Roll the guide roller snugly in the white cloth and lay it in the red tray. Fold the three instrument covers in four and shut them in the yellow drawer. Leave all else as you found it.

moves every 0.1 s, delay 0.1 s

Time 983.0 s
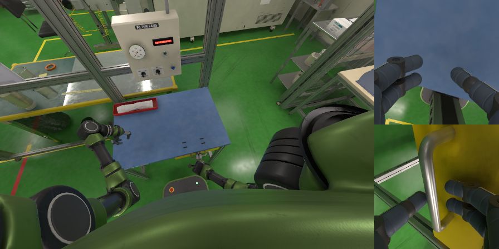C562 R524754313503565576484426565020t500481645i512518646m488518646e574650243 L400691325499600504588499548032t500525646i512476647m488476646e435653246

R500494494
R500495494
R500495494
R500495494
R500494493
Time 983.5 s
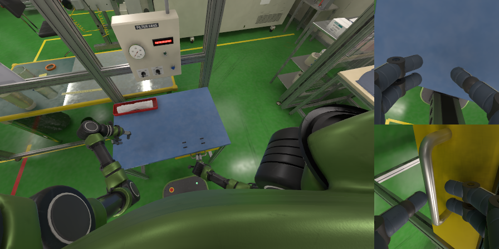C562 R524752311503565576484426565020t500481645i512518646m488518646e576649242 L400691325499600504588499548032t500525646i512476647m488476646e435653246

R500494493
R500495494
hold
hold
hold
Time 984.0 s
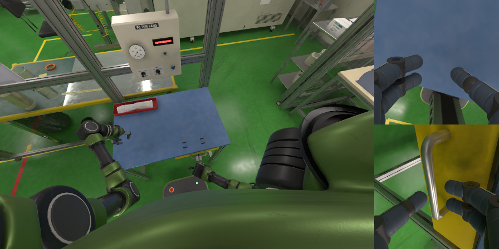C562 R524750309503565576484426565020t500481645i512518646m488518646e578649243 L400691325499600504588499548032t500525646i512476647m488476646e435653246

R501493495t500498500i500503500m500503500 L500498498t500502500i500498500m500499500
R502487491499500499500t500490500i500511500m500511500 L500497496t500510500i500490500m500490500
R502482487498500499500t500481500i500519500m500519500 L500496495t500518500i500482500m500482500
R502481486497500499500t500475500i500525500m500525500 L500496495t500522500i500478500m500478500
R502481486t500479500i500522500m500522500 L500496495
R502481487498500500500 L500496496
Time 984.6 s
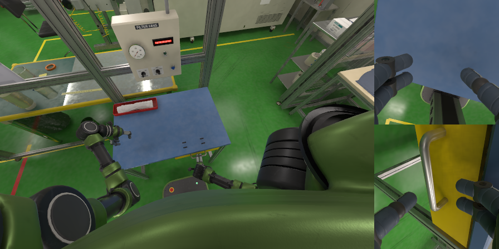C562 R524744305504567574483428567067t500457646i512541647m488541647e584647242 L400689323499600504588499548073t500546646i512456647m488456647e435653245

R502481487498500500500 L499496495
R502481487497500499500 L499496495
R501480488497501499500t500499500 L499496495
R501479489497502499500 L500496495
R500479490496503499500 L500496495
